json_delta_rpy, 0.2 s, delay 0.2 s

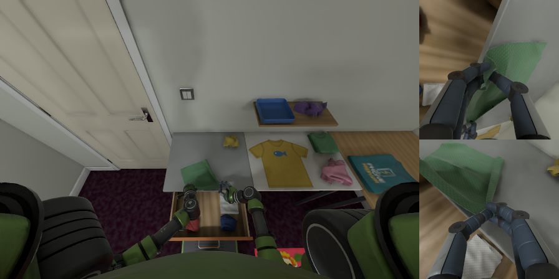R 379 -75 847, 66 43 -61, 68 -68 26, 0, tips 0 -1 143, 12 3 146, -12 4 145. L 357 111 843, 37 2 -93, 87 33 36, 0, tips 0 0 144, 12 -5 147, -12 -4 147. Base. Head 0 55. Camera 103 0 1758, 57 0 -82, 0 -100 0

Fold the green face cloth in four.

{"right": {"position": {"x": -5.8, "y": -0.5, "z": -0.3}, "rotation": {"roll": 0.2, "pitch": 0.2, "yaw": -1.3}}, "left": {"position": {"x": -0.6, "y": 0.1, "z": -0.8}, "rotation": {"roll": 0.0, "pitch": 0.0, "yaw": -0.7}}}
